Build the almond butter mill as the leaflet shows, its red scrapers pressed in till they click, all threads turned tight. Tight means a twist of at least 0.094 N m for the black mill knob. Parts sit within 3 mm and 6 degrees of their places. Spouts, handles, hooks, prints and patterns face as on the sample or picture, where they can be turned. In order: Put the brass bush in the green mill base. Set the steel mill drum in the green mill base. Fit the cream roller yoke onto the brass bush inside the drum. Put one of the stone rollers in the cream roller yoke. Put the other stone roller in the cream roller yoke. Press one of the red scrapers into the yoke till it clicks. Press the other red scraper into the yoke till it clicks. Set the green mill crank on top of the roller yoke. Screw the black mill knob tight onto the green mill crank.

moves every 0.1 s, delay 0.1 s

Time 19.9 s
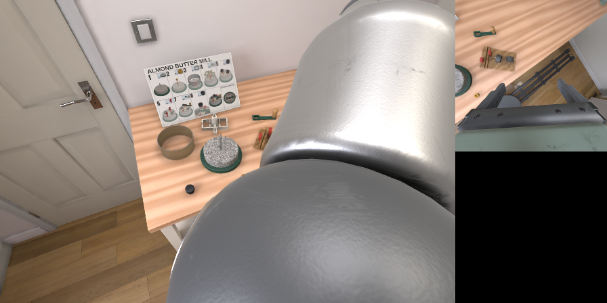C550 R568574351535587535594469484110e505519250

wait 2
R498502501500501501500
R495506503500502502500
R493510505501504503500e507499500
R490513506501505505500e511498500
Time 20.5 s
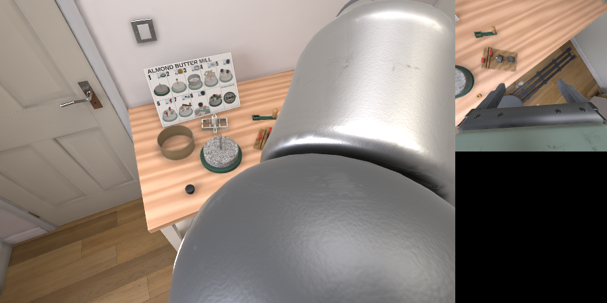C550 R566576351534588534594471482110e505519251

R487516507501506506500e512498502
R484519508501508506500e513498503
R480522509501509507500e514497505
R477525509501510508500e515497507
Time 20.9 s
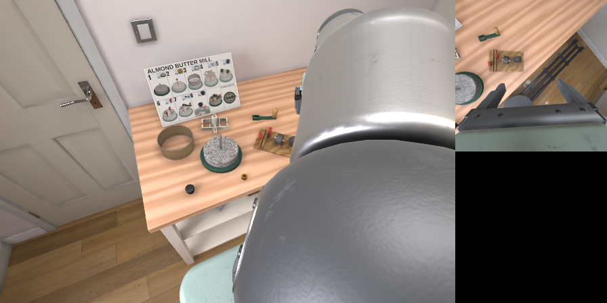C550 R560584355529590532594480471110e510518252

R474528508501511508500e515497509
R471529507500512508500e515497511
R469530506500513507500e514498513
R467532504499513507500e512498515
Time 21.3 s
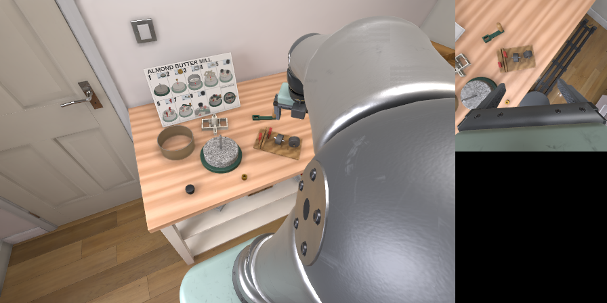C550 R546598359524593528587492452110e518517257

R465532501499513506500e510498516
R465531499499514505500e508498516
R466531496499514504500e506499517
R467530493499514504500e503499517
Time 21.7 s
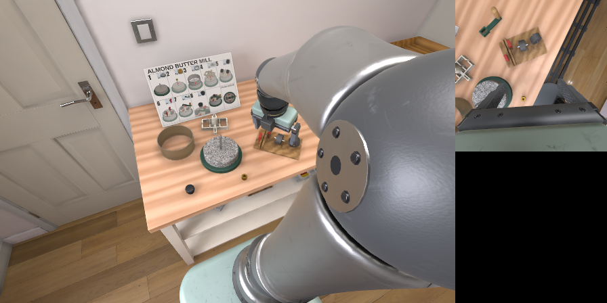C550 R533610358522595522578497437110e522516263

R468528491500513503500e501499517
R470527490500512502500e499500517
R473525489500512501500e496501516
R476522488500511500500e495501514
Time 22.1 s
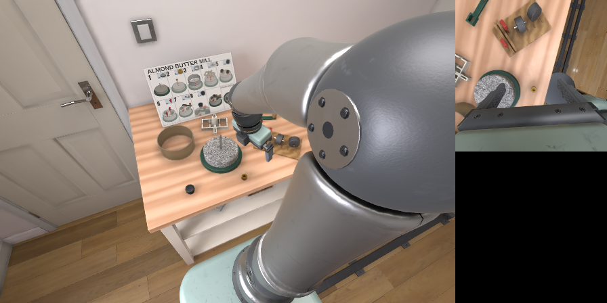C550 R517624354523596517562499422110e521516272

R479520487500510500500
R482517488501509500500
R485515489501507500500
R488512490501506500500
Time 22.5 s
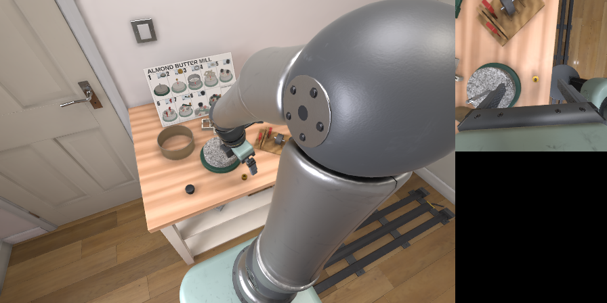C550 R510631349525596515552499415110e519516276

R491509492501505500500
R494506494501504499500
R496504497
hold
